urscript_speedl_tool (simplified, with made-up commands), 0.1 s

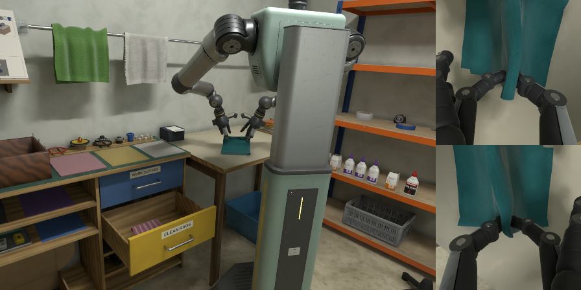R 198 447 1645, -34 93 12, -7 -16 98, 1, tips 0 -11 144, 23 88 140, 0 7 145, -23 88 141. L 80 447 1629, 34 93 17, 9 15 -98, 1, tips 0 11 144, 23 -77 145, 0 -8 145, -23 -87 141. Base. Camera 1286, 2 29 96, 100 -6 0

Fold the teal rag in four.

right: speedl(in_tool([0.021, -0.002, -0.035, -0.08, 0.01, -0.03]), a=5)
right: rq_move(255)
right: set_thumb([0.000, 0.000, 0.000])
right: set_index([0.000, 0.000, 0.000])
right: set_middle([0.000, 0.000, 0.000])
right: set_ring([0.000, 0.000, 0.000])
left: speedl(in_tool([0.014, -0.003, -0.047, 0.18, -0.03, -0.02]), a=5)
left: rq_move(255)
left: set_thumb([0.000, 0.000, 0.000])
left: set_index([0.000, 0.000, 0.000])
left: set_middle([0.000, 0.000, 0.000])
left: set_ring([0.000, 0.000, 0.000])
set_base([0.000, 0.000, 0.00])
